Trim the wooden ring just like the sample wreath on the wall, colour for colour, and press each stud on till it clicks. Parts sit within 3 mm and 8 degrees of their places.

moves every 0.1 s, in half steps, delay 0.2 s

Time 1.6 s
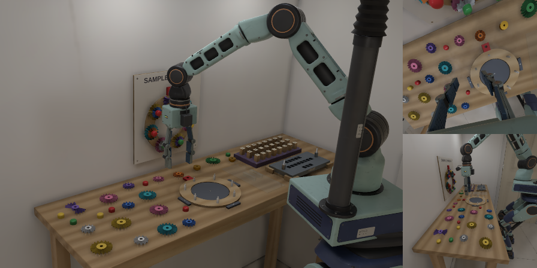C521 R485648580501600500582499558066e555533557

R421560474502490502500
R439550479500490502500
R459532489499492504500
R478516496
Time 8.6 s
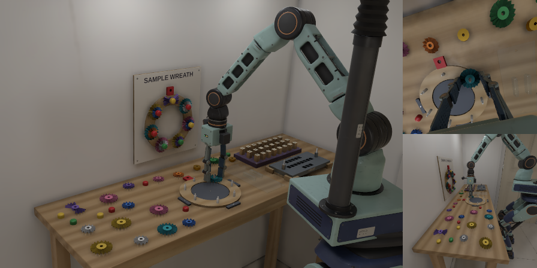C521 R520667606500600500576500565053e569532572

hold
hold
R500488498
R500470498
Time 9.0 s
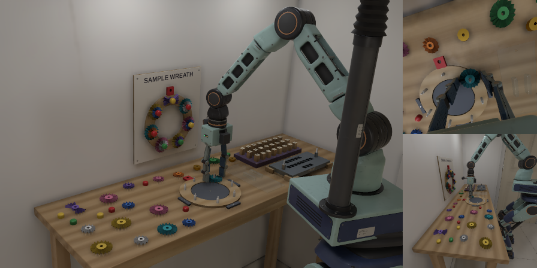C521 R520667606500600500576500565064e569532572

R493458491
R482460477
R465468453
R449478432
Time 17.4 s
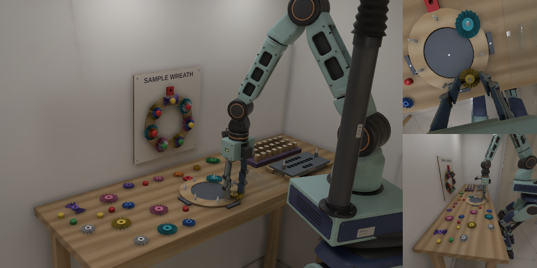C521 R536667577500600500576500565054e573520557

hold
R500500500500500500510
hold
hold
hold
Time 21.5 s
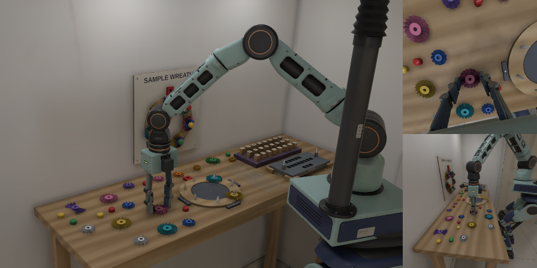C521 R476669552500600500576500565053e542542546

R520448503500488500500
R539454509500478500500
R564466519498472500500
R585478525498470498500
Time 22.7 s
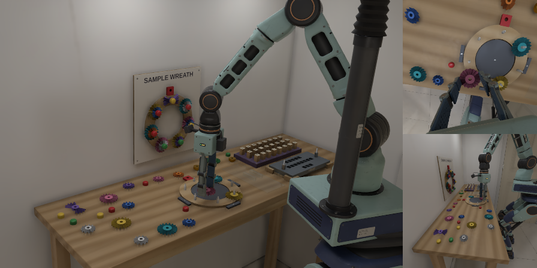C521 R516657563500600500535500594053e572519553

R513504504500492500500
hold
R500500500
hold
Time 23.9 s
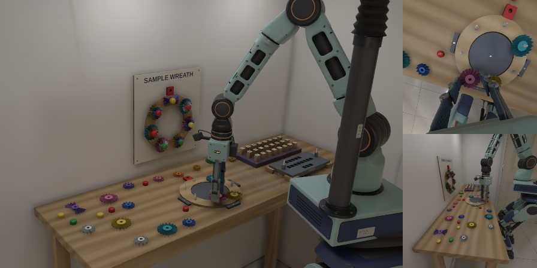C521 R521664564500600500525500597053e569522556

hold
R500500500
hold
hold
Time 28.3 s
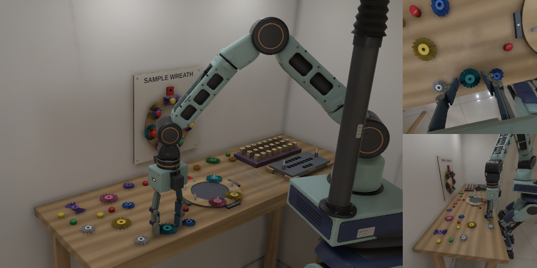C521 R484670525500600500576500565057e544536532

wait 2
R500496500500500500495
R500476500
R501456504
R509448518
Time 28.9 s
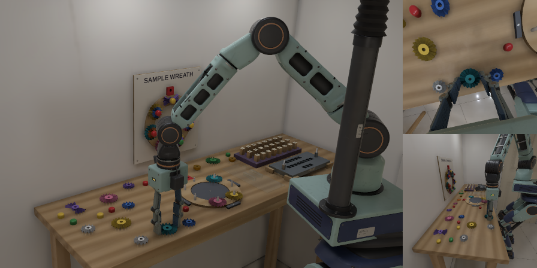C521 R484669525500600500576500565054e545535532

R516454535
R526466561
R535480579e533478546
R540492586e532484548
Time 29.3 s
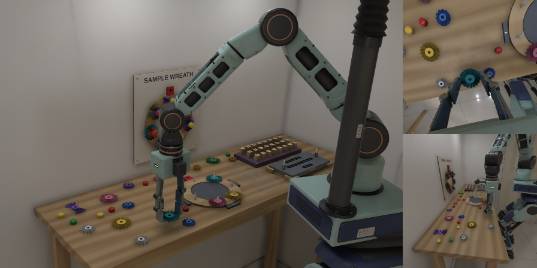C521 R486658531500600500576500565054e552528535

R540498586e527488541
R542500588e526490539
R540500588e524492537
R535504577
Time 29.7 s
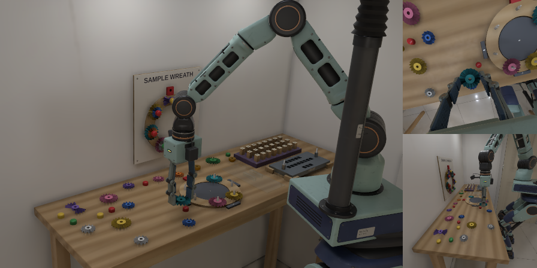C521 R495657549500600500576500565054e559525545

R531508568
R522512548
R513510529
R506506511
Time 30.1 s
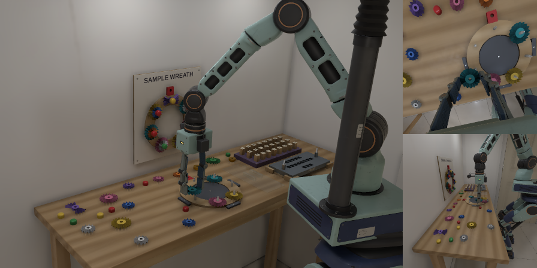C521 R502658566500600500576500565054e562525552

hold
hold
hold
R500506500
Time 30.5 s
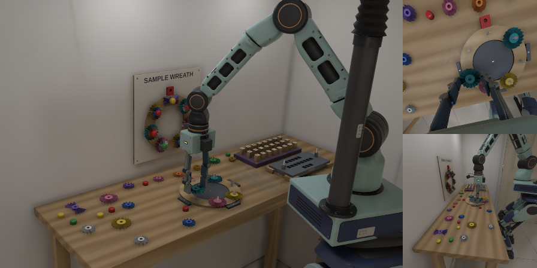C521 R504659568500600500576500565054e562525552

R498514500
R498522500
R500526500
R502528500
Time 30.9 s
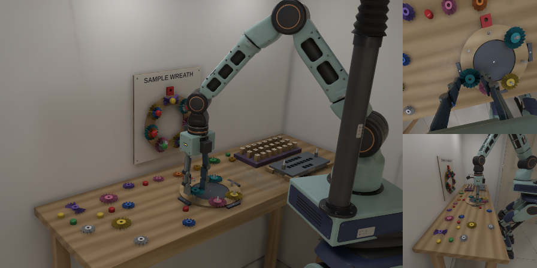C521 R503662568500600500576500565054e560527553

R500528500
R500518500
R498508500
hold
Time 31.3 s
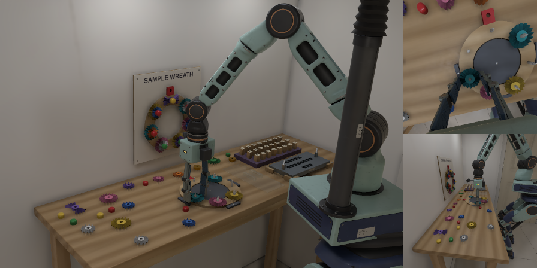C521 R503667568500600500576500565054e558529554

hold
hold
R502500500500500500510
hold
R500500500
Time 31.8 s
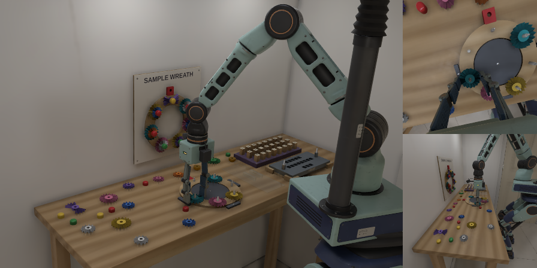C521 R504667568500600500576500565055e557529554

hold
R500496500
R500480500
R496464497
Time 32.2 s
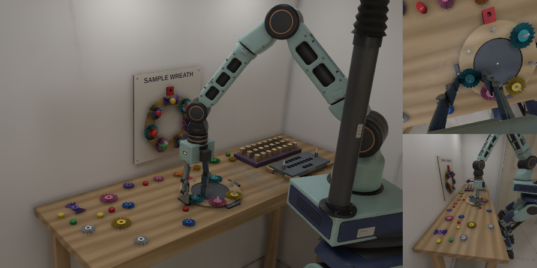C521 R504667568500600500576500565064e558529554

R482458487
R464462473
R438472457
R420484446500500500503
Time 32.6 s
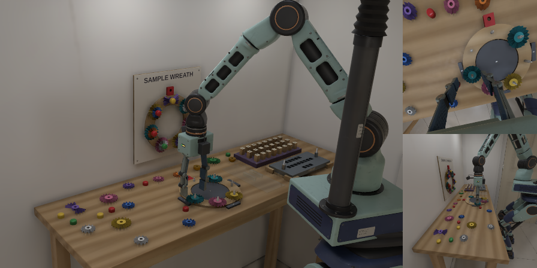C521 R500659565500600500576500565064e560526551

R411494440
R411498438
R411500438
R411502438
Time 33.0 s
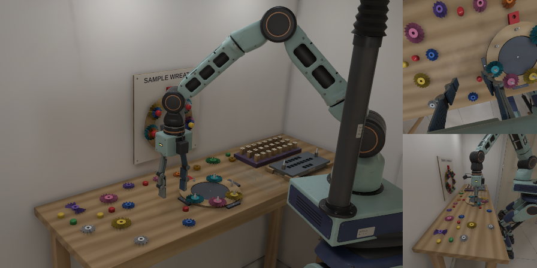C521 R481657552501600500576499565067e550533545

R409502438
R411502438
R422514446
R433526454
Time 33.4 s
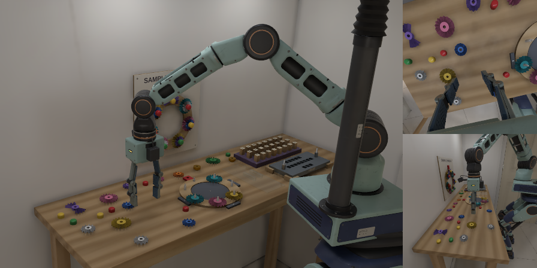C521 R462657539501600501576499565067e538545538

R451532467
R469526480
R487514492
R496504497
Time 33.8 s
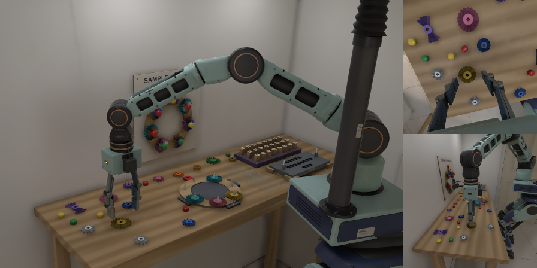C521 R451663531501600501576499565067e531557533

hold
hold
R500512500
R500522500
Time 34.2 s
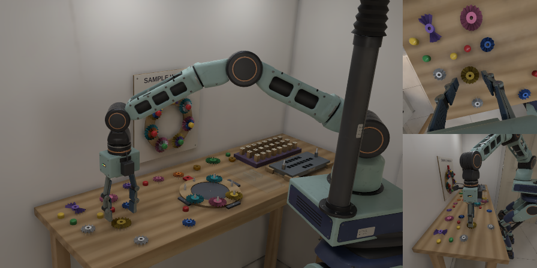C521 R450663531500600500576500565067e531557533

R500528500
R500524500
R500516500
R500508500
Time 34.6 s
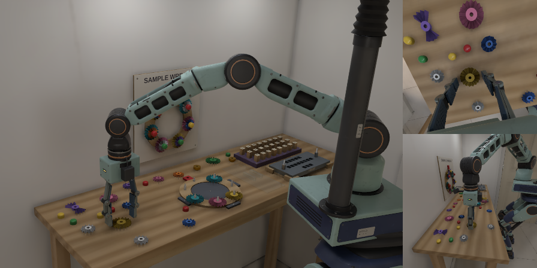C521 R450668531500600500576500565067e529560533

hold
hold
R500500500498500500484
hold
hold
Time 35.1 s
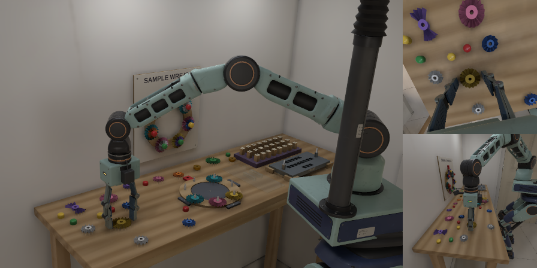C521 R450669531500600500576500565067e529561533

hold
R500500500500500500494
hold
R500488500
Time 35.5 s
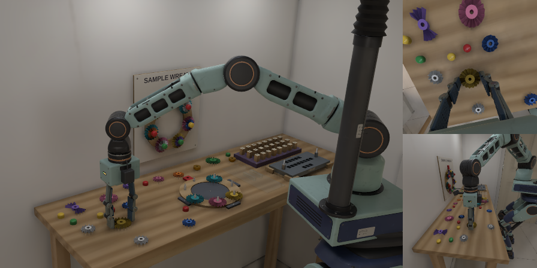C521 R450669531500600500576500565055e529561534

R500466500
R507450507
R521448522
R535458543
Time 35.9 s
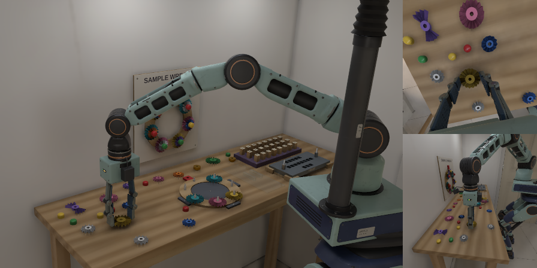C521 R450665531500600500576500565054e531557534

R550472563
R560486573
R564494576
R564500576
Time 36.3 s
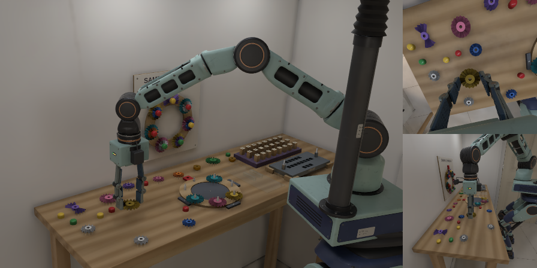C521 R459657542499600500576501565054e539545541

R564500576
R564500576
R564500576
R562500576
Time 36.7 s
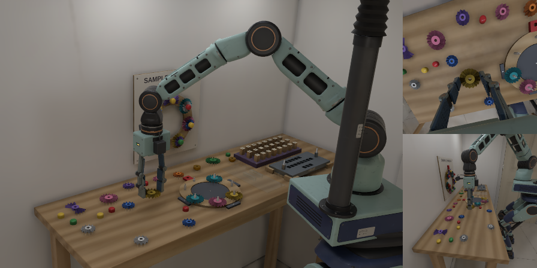C521 R473657558500600499576501565054e547537549

R562500574
R559502571
R552506564
R542510550
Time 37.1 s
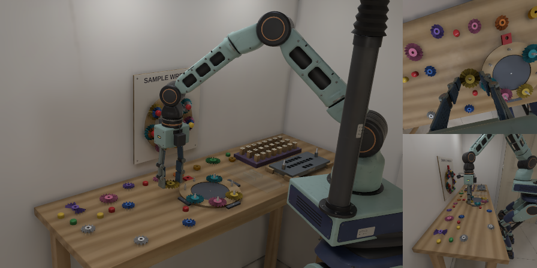C521 R487657575500600499576501565054e555533556

R527510531
R515508519
hold
hold
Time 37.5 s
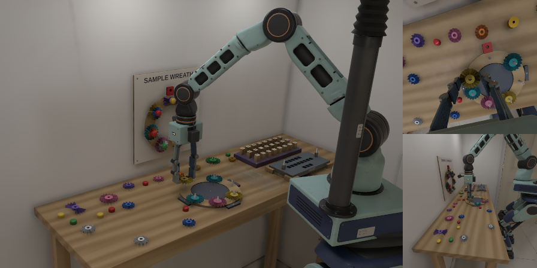C521 R495659584500600499576500565054e558532560

hold
R500506500
R500514500
R498522500
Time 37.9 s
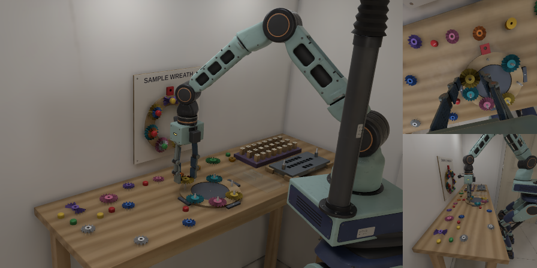C521 R495659585500600500576500565054e558533560

R498526500
R500530500
R500528500
R500518500
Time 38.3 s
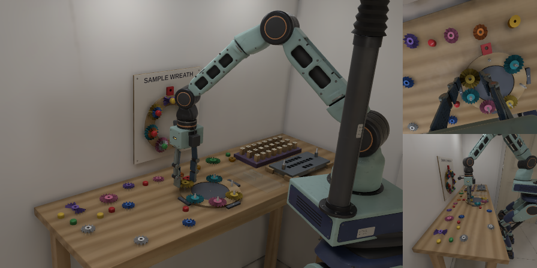C521 R495664585500600500576500565054e555536561

R500508500
hold
hold
hold
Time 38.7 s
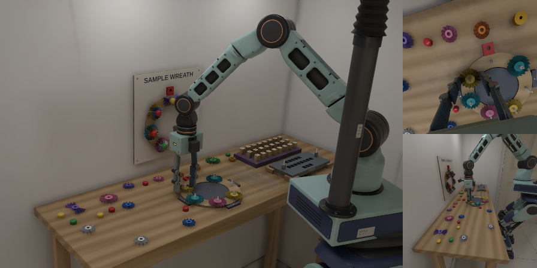C521 R495667584500600500576500565054e554537562

R500500500500500500510
hold
hold
hold
R500490500
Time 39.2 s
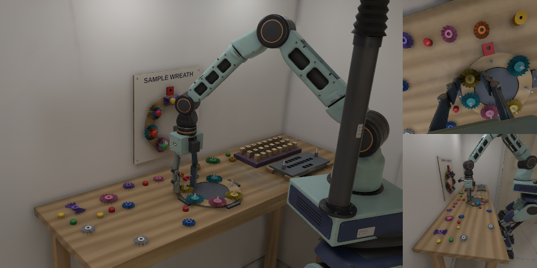C521 R495667585500600500576500565065e554537562

R500470500
R490458500502500502500
R471460501
R446468505504500503500
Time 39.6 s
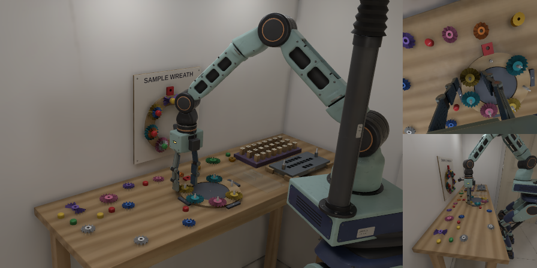C521 R495663585500600500576500565065e556534561

R421480509
R407490510504500503485
R403498510504500503500
R403500510504500503500
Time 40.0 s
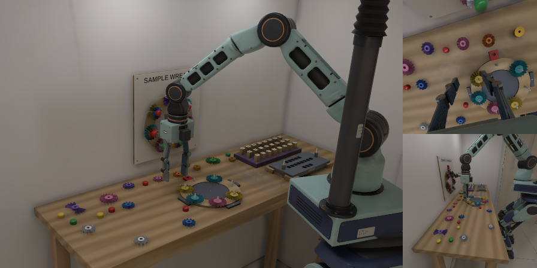C521 R481657586498600502576500565065e550540559

R401500511503500505500
R407508510503500505500
R415520510
R434530507
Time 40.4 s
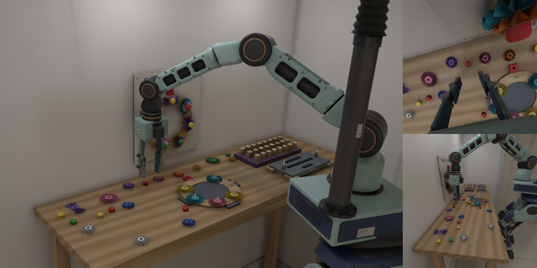C521 R460657588497600504576500565050e538556559

R455530504
R477520504
R489508502
R496502501502500502500
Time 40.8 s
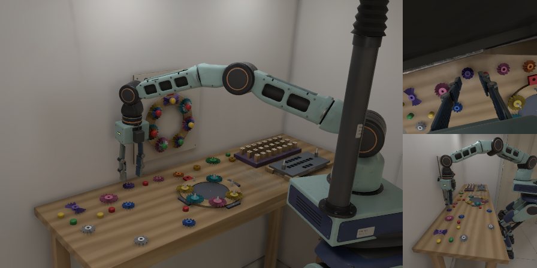C521 R448662589497600505576500565050e531573558

hold
hold
R500510500
R500520500
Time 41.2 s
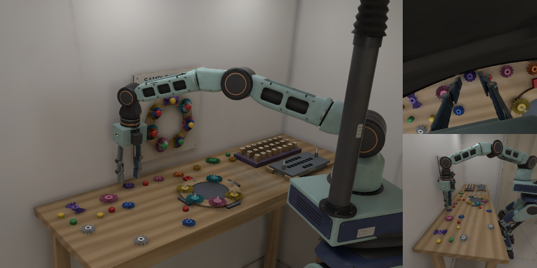C521 R447663589496600505576500565050e531573558

R500528500
R498526500
R498516500
R500508500
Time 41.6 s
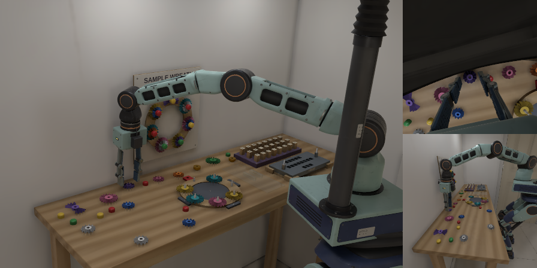C521 R447668589496600505576500565050e531576558

hold
hold
R500500500500500500485
hold
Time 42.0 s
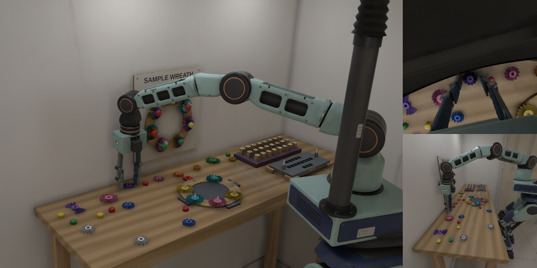C521 R447669589496600505576500565050e531576558

hold
hold
R500496500500500500496
R502476498
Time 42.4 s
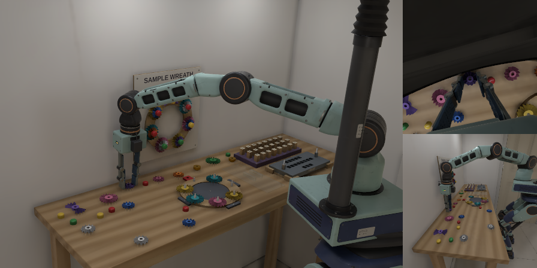C521 R447669589496600505576500565037e531576558

R507456497
R523448494
R546454490
R575464489e553390509
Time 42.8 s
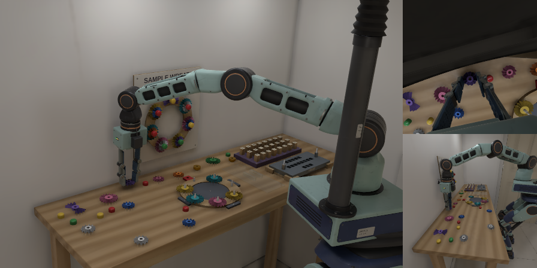C521 R448663589495600506576500565037e533568558

R598478486
R608490484
R611498483
R609502482
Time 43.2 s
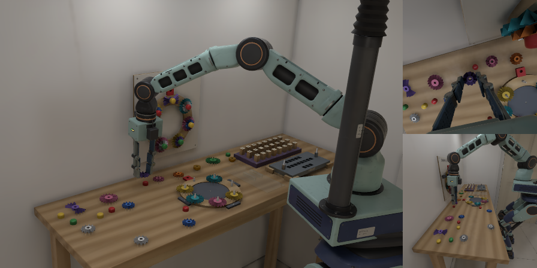C521 R466656586494600506576501565037e546544558

R608502484
R610500485
R608500484
R608500484
